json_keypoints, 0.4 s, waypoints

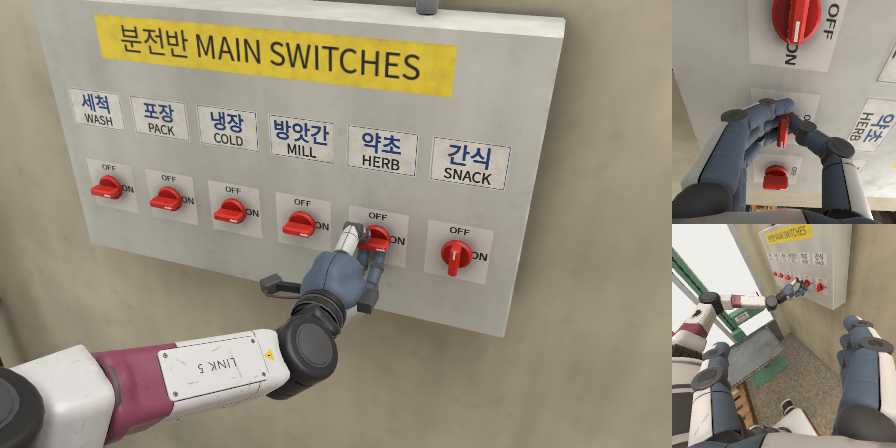R 333 -67 1440, 41 86 -29, 85 -48 -24, 126, tips 0 -75 145, 23 74 147, 0 74 147, -23 74 147. L 707 444 1230, 100 -1 0, 0 3 100, 6, tips 0 12 144, 23 2 140, 0 -12 146, -23 -12 146. Camera 66 250 1656, 81 29 -51, 34 -94 0
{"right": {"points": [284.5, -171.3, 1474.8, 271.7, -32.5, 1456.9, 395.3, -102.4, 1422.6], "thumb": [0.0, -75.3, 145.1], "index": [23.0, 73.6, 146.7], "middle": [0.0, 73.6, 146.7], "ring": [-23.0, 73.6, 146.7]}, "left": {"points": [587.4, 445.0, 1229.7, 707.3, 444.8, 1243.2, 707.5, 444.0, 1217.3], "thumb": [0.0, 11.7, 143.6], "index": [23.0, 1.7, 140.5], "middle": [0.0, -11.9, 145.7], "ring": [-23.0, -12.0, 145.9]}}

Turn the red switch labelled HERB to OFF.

{"right": {"points": [285.3, -171.1, 1474.7, 272.5, -32.4, 1456.8, 396.1, -102.3, 1422.4]}, "left": {"points": [588.3, 441.2, 1219.6, 708.3, 447.7, 1227.2, 708.3, 433.6, 1213.0], "thumb": [0.0, -14.2, 128.2], "index": [23.0, 2.8, 140.0], "middle": [0.0, 2.3, 139.5], "ring": [-23.0, 4.6, 139.0]}}
